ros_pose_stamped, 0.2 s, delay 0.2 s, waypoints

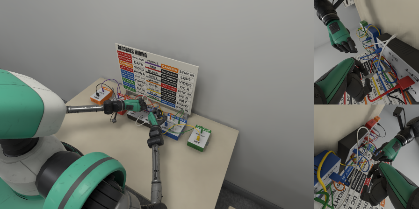R 598 -84 146, 99 -13 -7, 13 99 0, 11, tips 17 29 107, 17 66 108, 6 43 74, -10 40 66, -21 39 60. L 624 65 141, 96 1 -26, -1 100 1, 1, tips 18 -34 107, 19 -55 108, 7 -45 62, -10 -43 56, -22 -42 51. Base. Camera -26 -421 917, 61 36 -70, 50 -87 -1
right_pose: {position: {x: 0.5980, y: -0.0845, z: 0.1460}, orientation: {x: 0.050, y: 0.731, z: -0.045, w: 0.679}}
right_gripper: {position: 0.0111}
right_thumb: {thumb_x: 0.0171, thumb_y: 0.0286, thumb_z: 0.1067}
right_index: {index_x: 0.0173, index_y: 0.0660, index_z: 0.1081}
right_middle: {middle_x: 0.0058, middle_y: 0.0435, middle_z: 0.0742}
right_ring: {ring_x: -0.0098, ring_y: 0.0400, ring_z: 0.0662}
right_little: {little_x: -0.0211, little_y: 0.0389, little_z: 0.0597}
left_pose: {position: {x: 0.6239, y: 0.0646, z: 0.1408}, orientation: {x: -0.003, y: 0.795, z: 0.006, w: 0.606}}
left_gripper: {position: 0.0013}
left_thumb: {thumb_x: 0.0179, thumb_y: -0.0342, thumb_z: 0.1066}
left_index: {index_x: 0.0188, index_y: -0.0555, index_z: 0.1078}
left_middle: {middle_x: 0.0067, middle_y: -0.0454, middle_z: 0.0622}
left_ring: {ring_x: -0.0102, ring_y: -0.0431, ring_z: 0.0556}
left_little: {little_x: -0.0221, little_y: -0.0416, little_z: 0.0506}
base: {forward: 0.0000, left: 0.0000, turn_left: 0.000}

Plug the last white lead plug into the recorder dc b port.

right_pose: {position: {x: 0.5980, y: -0.0844, z: 0.1463}, orientation: {x: 0.051, y: 0.731, z: -0.044, w: 0.679}}
right_gripper: {position: 0.0108}
right_thumb: {thumb_x: 0.0172, thumb_y: 0.0288, thumb_z: 0.1067}
right_index: {index_x: 0.0172, index_y: 0.0653, index_z: 0.1078}
right_middle: {middle_x: 0.0062, middle_y: 0.0430, middle_z: 0.0739}
right_ring: {ring_x: -0.0099, ring_y: 0.0401, ring_z: 0.0660}
right_little: {little_x: -0.0208, little_y: 0.0389, little_z: 0.0598}
left_pose: {position: {x: 0.6247, y: 0.0645, z: 0.1406}, orientation: {x: -0.003, y: 0.795, z: 0.007, w: 0.606}}
left_gripper: {position: 0.0002}
left_thumb: {thumb_x: 0.0187, thumb_y: -0.0403, thumb_z: 0.1041}
left_index: {index_x: 0.0198, index_y: -0.0498, index_z: 0.1047}
left_middle: {middle_x: 0.0067, middle_y: -0.0450, middle_z: 0.0625}
left_ring: {ring_x: -0.0103, ring_y: -0.0433, ring_z: 0.0554}
left_little: {little_x: -0.0215, little_y: -0.0416, little_z: 0.0518}
base: {forward: 0.0001, left: -0.0001, turn_left: 0.000}
